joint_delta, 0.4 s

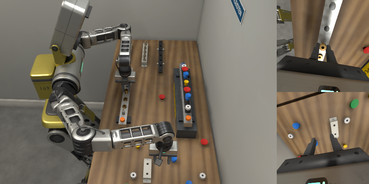R joints 118 65 -121 77 -77 87 -75, 468 -458 132, 0 0 -100, -99 11 0, 46. L joints 87 26 -89 120 -92 91 -3, 325 44 73, 0 0 -100, 99 -12 0, 22. Torso joints 387. Base. Camera 354 -1013 1113, 3 70 -71, 100 -5 -2

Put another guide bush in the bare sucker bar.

R500500500499500500500500 L484500485498477489499478 B500500500
